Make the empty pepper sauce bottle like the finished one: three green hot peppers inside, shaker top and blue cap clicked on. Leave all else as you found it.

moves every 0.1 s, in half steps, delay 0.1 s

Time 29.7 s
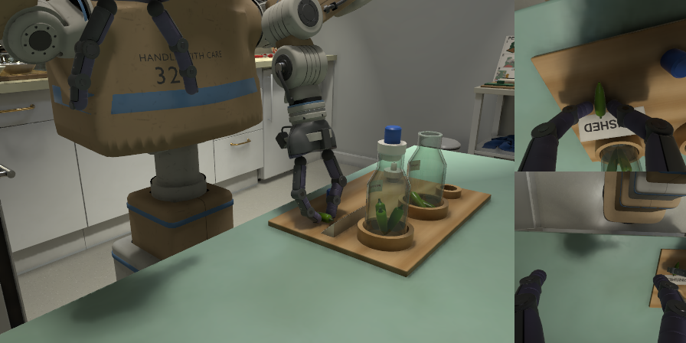C518 R466513374500600500568500573126t500426646i500574647e410438375 L525567408516597479581500559014t500515646i500485647e542477463

Lt500499500i500501500
Lt500496498i500506497
Li500507497
Lt500494498i500508497
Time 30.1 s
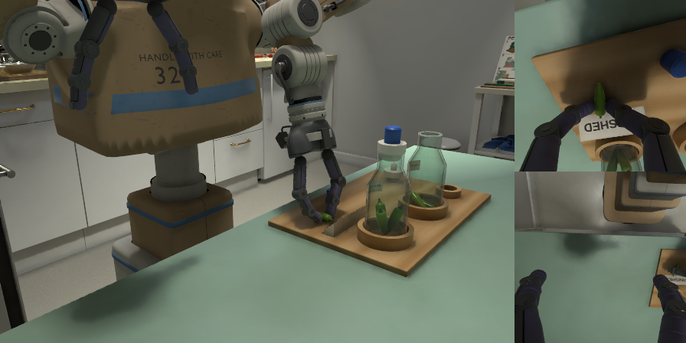C518 R466513374500600500568500573126t500426646i500574647e410438375 L525567408516597479581500559011t500514646i500486647e542477463

Li500506498
hold
L498494504497500500500
L498488504494502500500
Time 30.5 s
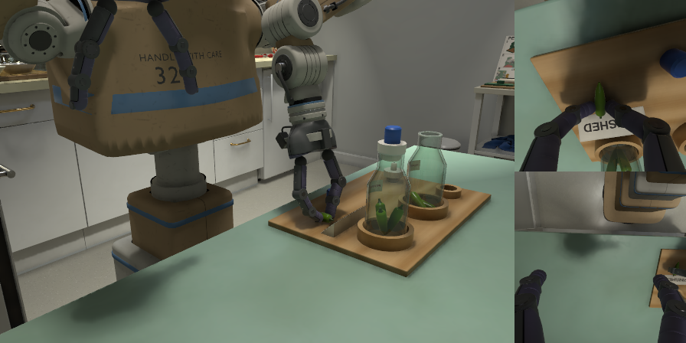C518 R466513374500600500568500573126t500426646i500574647e410438375 L525568408516597479581500559009t500513646i500487646e542477463

L505474506486506496500t500496498
L512458511476510491500t500496499i500505499
L517446514470512489500
L524442516467512489500e544464547
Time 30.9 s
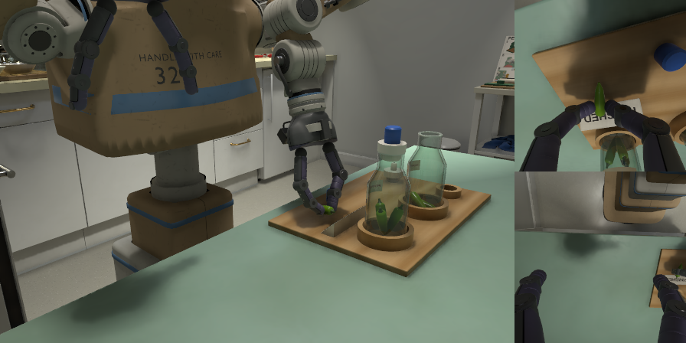C518 R466513374500600500568500573126t500426646i500574647e410438375 L527563409518594470583503556009t500513646i500487647e546474466

L530444513467514489500i500506498e545468551
L536446514465514488500e545474554
L539448514465514488500
L539450514465514488500
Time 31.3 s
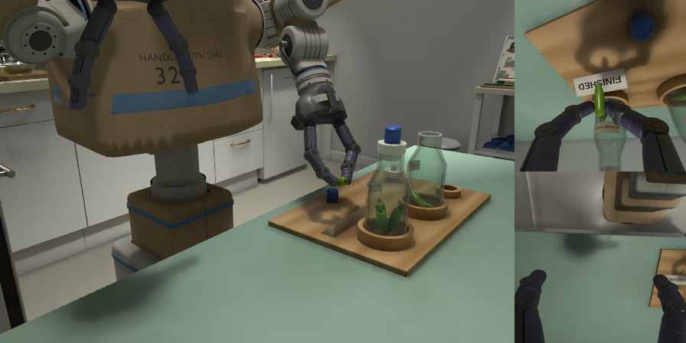C518 R466513374500600500568500573126t500426646i500574647e410438375 L533552411521582446588508546010t500513646i500486647e555467477

L542452514465514488500
L542454514465514488500
L542456514467514489500
L544456514465514488500
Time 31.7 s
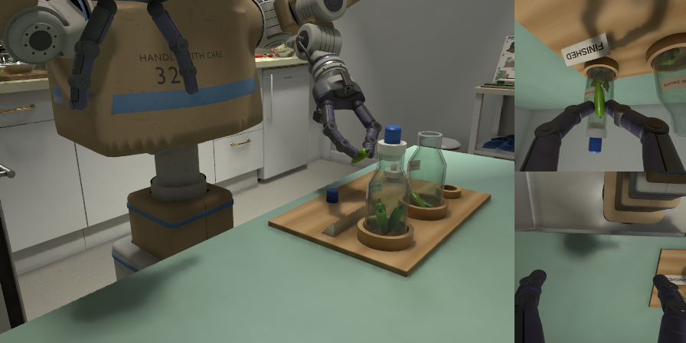C518 R466513374500600500568500573126t500426646i500574647e410438375 L541542412520565426593510535010t500513646i500486647e566468491

L546456513464514489500
L546458513464514489500
L552458513463514488500
L552460513464516486500t500496498i500507497
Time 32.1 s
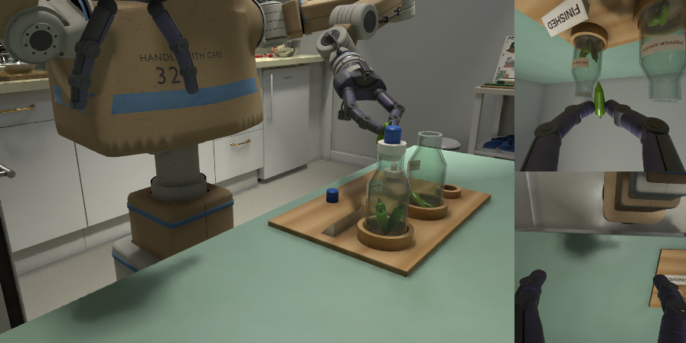C518 R466513374500600500568500573126t500426646i500574647e410438375 L550533414517544412597510523010t500513646i500486647e578484516

L555462511464516486500i500508497
L556466509463516488500
L556480509463514488500t500495498
L550498509464514489500e491540526
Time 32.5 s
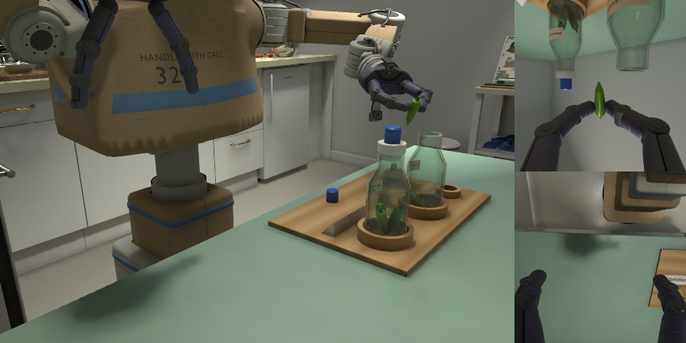C518 R466513375500600500568500573126t500426646i500574647e410438375 L562525417510521403599506512009t500513646i500487647e579499536

L532510506474512491500
L513514502482508495500
L500508500t500496499i500505498
L496502501496502498500
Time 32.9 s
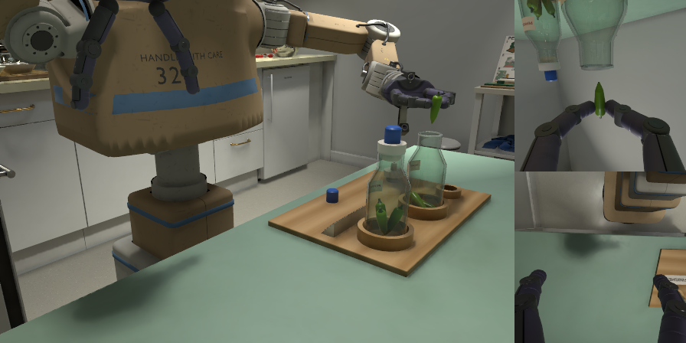C518 R466513375500600500568500573126t500426646i500574647e410438375 L569526418504502400600501504009t500513646i500487647e577505540

hold
hold
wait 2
L496496498
hold
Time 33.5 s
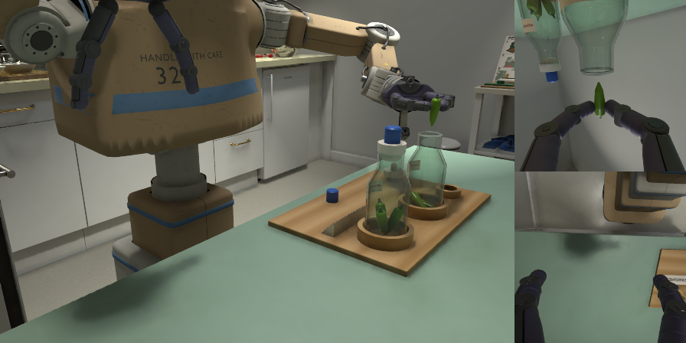C518 R466513374500600500568500573126t500426646i500574647e410438375 L569527418503500400600500503010t500513646i500487647e577506539

L496496498
hold
hold
hold
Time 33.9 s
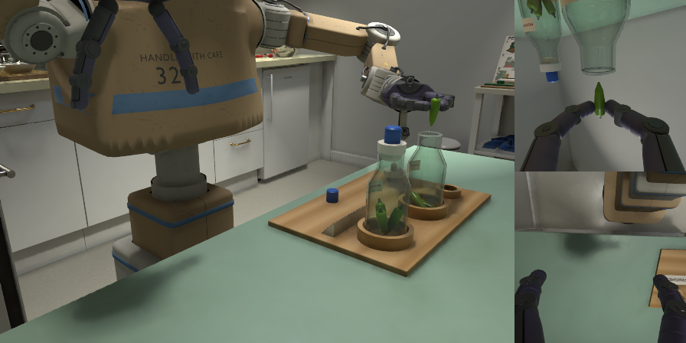C518 R466513374500600500568500573126t500426646i500574647e410438375 L569527417503500400600500503010t500513646i500487647e577506539

L498502504
L498508507
L499518508
L498526510
L498528510
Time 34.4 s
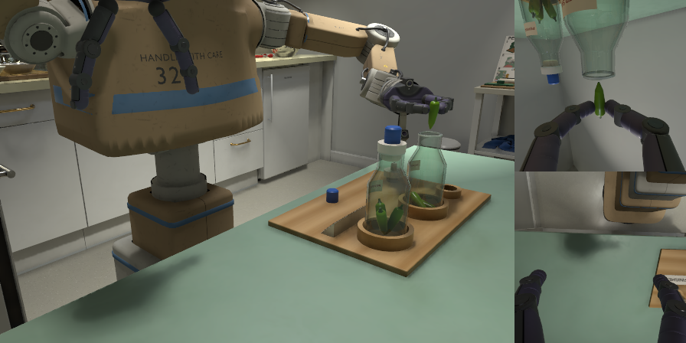C518 R466513374500600500568500573126t500426646i500574647e410438375 L569529418503500400600500503010t500513646i500487647e577507539

L498524507
L498516504
L497508503
hold
